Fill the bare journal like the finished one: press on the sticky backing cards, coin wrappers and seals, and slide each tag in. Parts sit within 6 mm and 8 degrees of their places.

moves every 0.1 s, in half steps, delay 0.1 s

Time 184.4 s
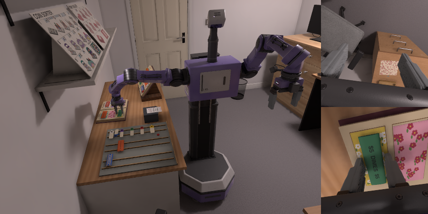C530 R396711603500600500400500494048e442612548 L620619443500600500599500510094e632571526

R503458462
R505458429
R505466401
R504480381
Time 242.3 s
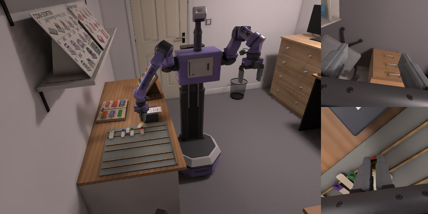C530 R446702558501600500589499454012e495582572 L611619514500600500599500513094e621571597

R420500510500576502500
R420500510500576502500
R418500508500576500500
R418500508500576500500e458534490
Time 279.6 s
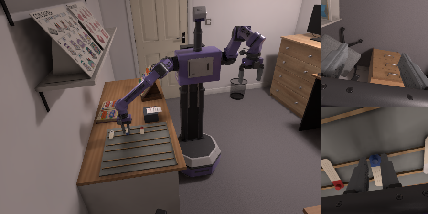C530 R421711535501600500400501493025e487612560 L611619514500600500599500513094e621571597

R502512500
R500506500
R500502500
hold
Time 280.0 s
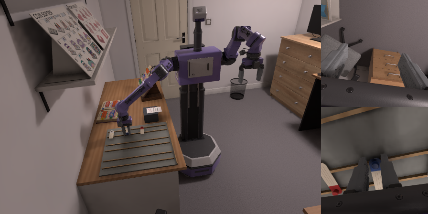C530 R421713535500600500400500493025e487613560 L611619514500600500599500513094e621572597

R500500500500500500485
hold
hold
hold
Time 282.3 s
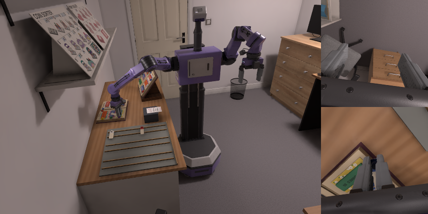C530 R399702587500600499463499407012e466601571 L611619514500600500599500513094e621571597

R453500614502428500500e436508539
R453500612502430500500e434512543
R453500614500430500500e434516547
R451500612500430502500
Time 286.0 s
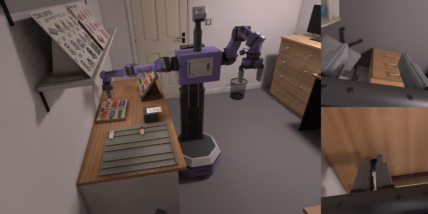C530 R359711681500600499600500507012e428634638 L611619514500600500599500513094e621571597

R501498476
R501500474
R503500470
R503500468
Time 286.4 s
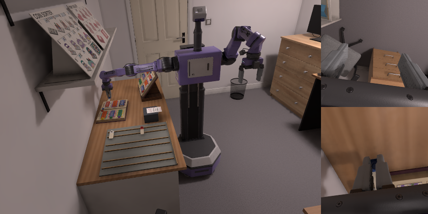C530 R359711676500600499600500507012e427632633 L611619514500600500599500513094e621571597

R502500460
R502500456
R504500456
R504500458
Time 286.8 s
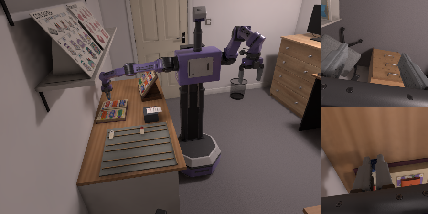C530 R360711669500600499600500507012e427628627 L611619514500600500599500513094e621571597

R504498462
R503498468
R501498478
R501500486
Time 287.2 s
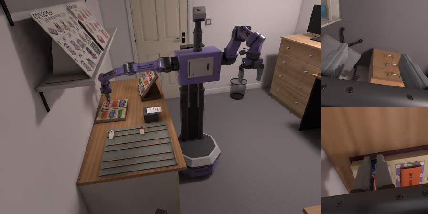C530 R360710662500600500600500507012e428625623 L611619514500600500599500513094e621571597

hold
hold
hold
R500500500500500500508
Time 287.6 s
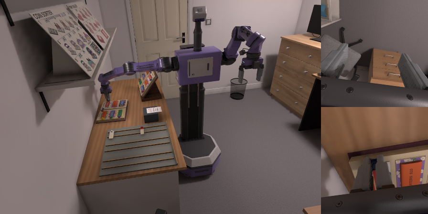C530 R360711661500600499600500507012e428625622 L611619514500600500599500513094e621571597

hold
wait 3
R502494500
R502492496
R503492472
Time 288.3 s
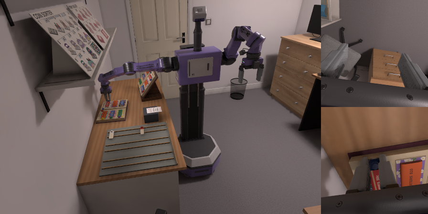C530 R360710661500600499600500507020e428624622 L611619514500600500599500513094e621571597

R504496450
R504500448
R502502464
R501506484
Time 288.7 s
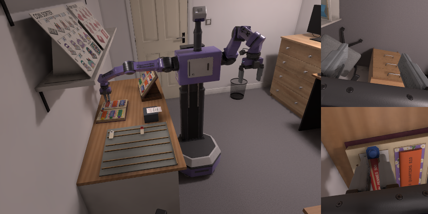C530 R361710653500600500600500507020e429621617 L611619514500600500599500513094e621571597

R500510494500500500500
hold
hold
R500506502
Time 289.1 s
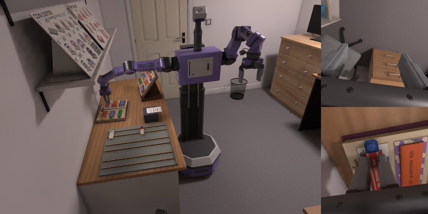C530 R361710652500600500600500507020e429621617 L612619514500600500599500513094e621571597

hold
hold
R500492500500500500525
R502476496
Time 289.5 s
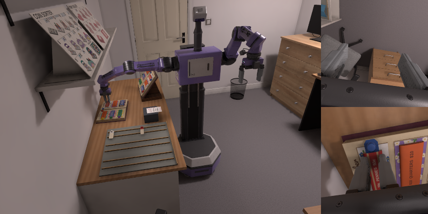C530 R361710652500600500600500507034e429621617 L612619514500600500599500513094e621571597

R509462474e509464472
R518458445
R526466413
R533478392502498500500
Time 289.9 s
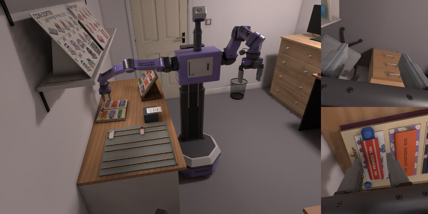C530 R363704644499600500600501507045e431613609 L611619514500600500599500513094e621571597

R537490378
R536496374500498498500
R536500374
R539500376500498498500
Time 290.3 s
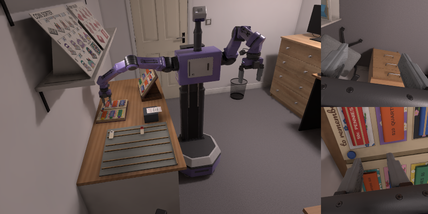C530 R370702621500600500600500508045e439605597 L611619514500600500599500513094e621571597

R539500376500498500500e543482442
R539498376500496500500e545488442
R536500374e544494446
R536500374e542496452
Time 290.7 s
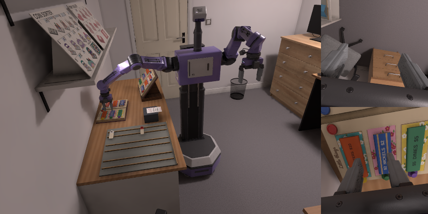C530 R377702598499600500600500510045e447602587 L611619514500600500599500513094e621572597

R537500376e540498456
R537498376498498500500e540502458
R536498374e538508460
R537500376e536512464
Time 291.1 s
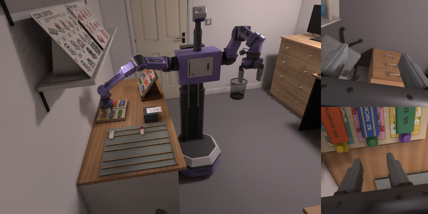C530 R383702575499600500599501511045e455602579 L611619514500600500599500513094e621571597

R535502382500498500500e531516469
R531502395e527518473
R528502411500498498500e521518479
R523502427e515518483
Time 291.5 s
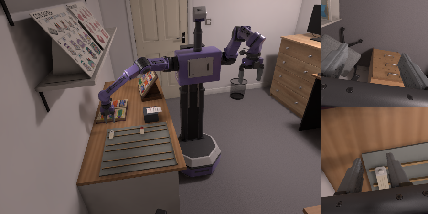C530 R389703555500600500599500512045e460606573 L611619514500600500599500513094e621572597

R518504447
R510504464498498500500
R505502482
R502500492
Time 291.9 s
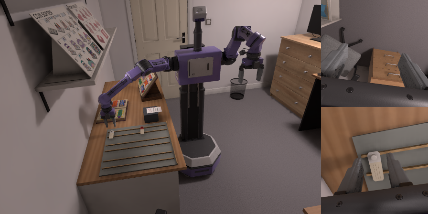C530 R392703547500600500599500513045e461608572 L611619514500600500599500513094e621571597

hold
hold
hold
R496518502500502500480
R494536502
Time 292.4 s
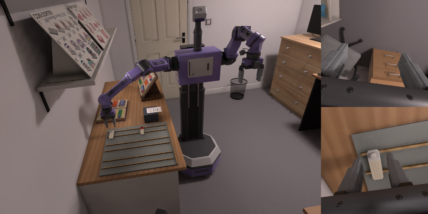C530 R392704547500600500599500512027e461608572 L611619514500600500599500513094e621571597

R494546504
R496542500
R498532500
R500522500
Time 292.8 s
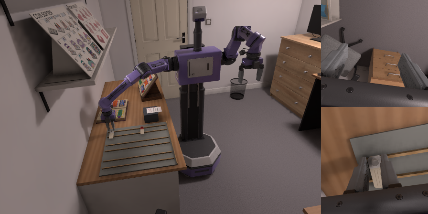C530 R391712547500600500599500512025e459614572 L611619514500600500599500513094e621571597

R502512500
R500506500
hold
hold
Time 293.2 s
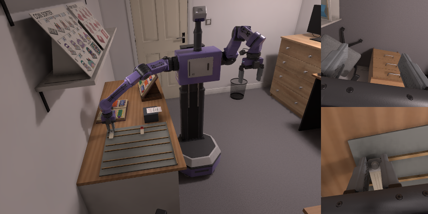C530 R391714547500600500599500512025e458615572 L611619514500600500599500513094e621571597

hold
R502500500500500500485
hold
hold
hold
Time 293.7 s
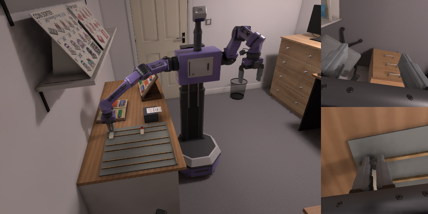C530 R391714547500600500599500512012e458615572 L611619514500600500599500513094e621571597

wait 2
R500484500
R500470504
R497454520
R496448542e512456503
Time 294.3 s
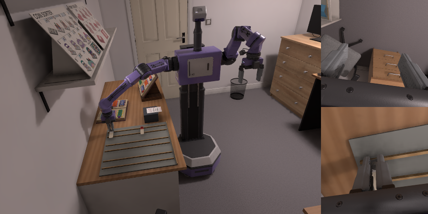C530 R391711548500600500599500512012e459611572 L611619514500600500599500513094e621571597

R491452574
R490464599500502500500
R487480615
R487492623e483468527
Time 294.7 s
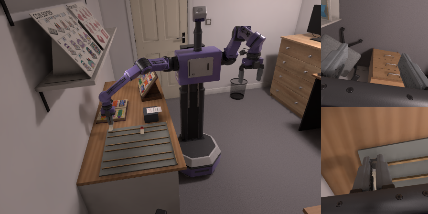C530 R389703561500600499599500511012e459602575 L612619514500600500599500513094e621571597

R485498623502502500500
R487500623
R487500623
R487500623e469490533
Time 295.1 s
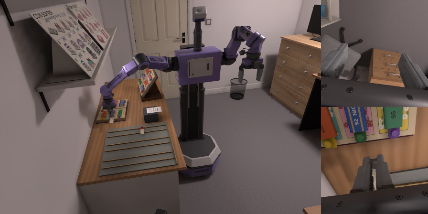C530 R387702584500600500599500510012e454598581 L611619514500600500599500513094e621572597

R487500623500502500500e468496535
R487500623e466498538
R487500623e464500542
R485500623
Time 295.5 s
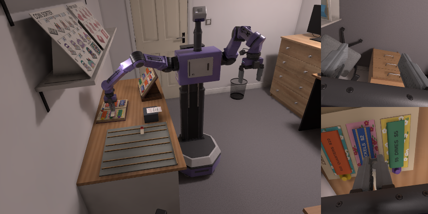C530 R384702606500600500600500509012e448597588 L611619514500600500599500513094e621571597

R485500623502502500500
R485500621
R487500621
R487500621500502500500
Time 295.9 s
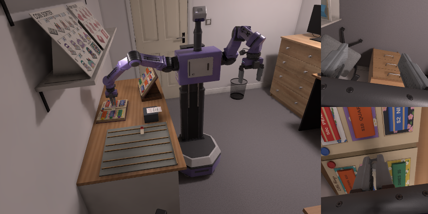C530 R381702629500600500600500509012e441599597 L611619514500600500599500513094e621571597

R487498623e464530550
R485496623
R485494623
R487492621500502502500
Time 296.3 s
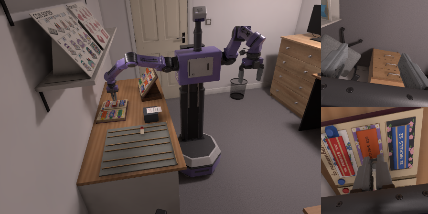C530 R379702651500600500600500508012e434605607 L611619514500600500599500513094e621571597

R489492615
R489492605
R490494589
R491494572
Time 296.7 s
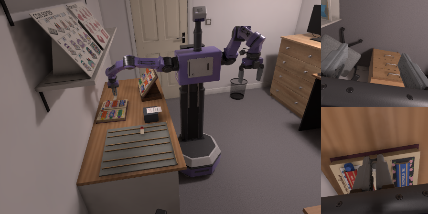C530 R377700672500600499600500507012e429613617 L611619514500600500599500513094e621571597

R494496552
R496496536
hold
R500498508
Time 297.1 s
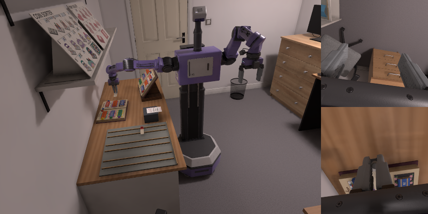C530 R376700681500600500600500507012e428618622 L611619514500600500599500513094e621571597

hold
hold
hold
R498512500500502500500
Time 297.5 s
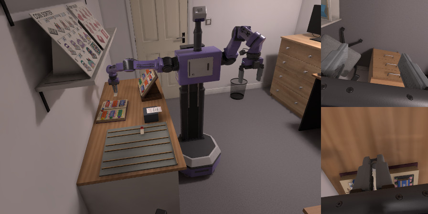C530 R376700682500600500600500507012e428618622 L611619514500600500599500513094e621571597

R498528502
R498540502
R498542504
R500536502
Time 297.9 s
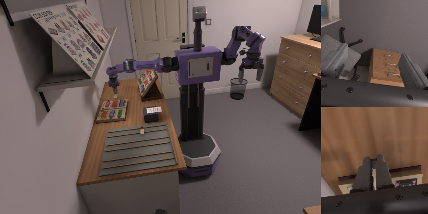C530 R375706682500600500600500506012e428621623 L611619514500600500599500513094e621571597

R500530500
R502522500
R500518500
R500512500
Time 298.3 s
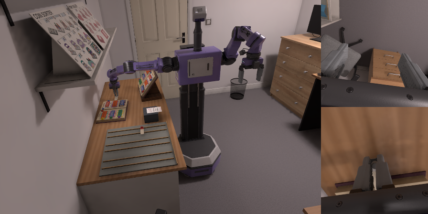C530 R375710682500600500600500506012e427623625 L611619514500600500599500513094e621571597

R500508500
R500500500
R500494498
R502492494
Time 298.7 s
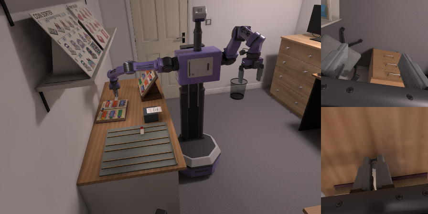C530 R375711682500600500600500506012e427624625 L611619514500600500599500513094e621571597

R501494488
R501498480
R501500476
R503500472
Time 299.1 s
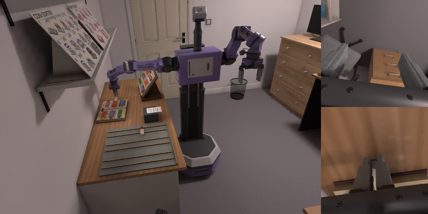C530 R375710679500600500600500506012e428621623 L611619514500600500599500513094e621571597

R502500466
R504500462
R502500456
R504500456
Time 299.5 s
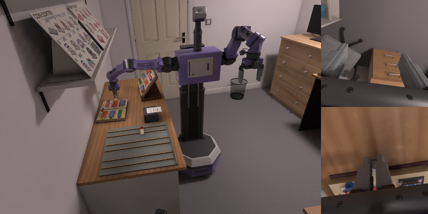C530 R376711672499600500600501506012e429617619 L611619514500600500599500513094e621571597

R504500456
R502500462
R503500470
R503500478
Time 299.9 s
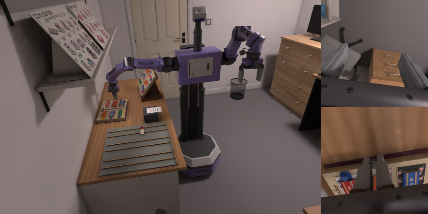C530 R376711665500600500600500506012e430613616 L611619514500600500599500513094e621571597

R501500484
hold
R500502496
hold
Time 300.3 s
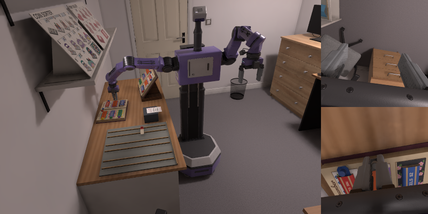C530 R376710663500600500600500506012e430612615 L611619514500600500599500513094e621571597

hold
R500502500500500500518
hold
R500500500
hold
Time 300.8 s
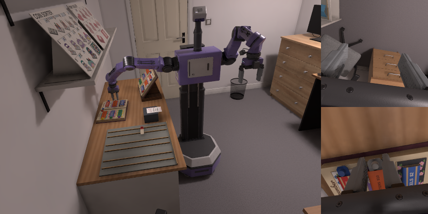C530 R376711663500600500600500506030e430612615 L611619514500600500599500513094e621571597

R500496500500500500520
hold
R500494500
R500494500
